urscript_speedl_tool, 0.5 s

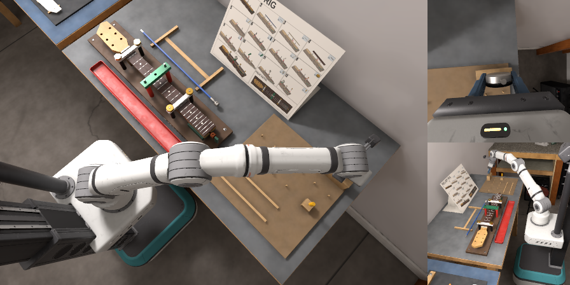R 397 796 162, 40 91 8, 68 -24 -70, 54. Camera 891, -2 95 31, 100 2 0

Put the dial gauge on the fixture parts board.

speedl(in_tool([-0.008, -0.005, 0.019, 0.00, 0.00, 0.00]), a=5)
rq_move(154)
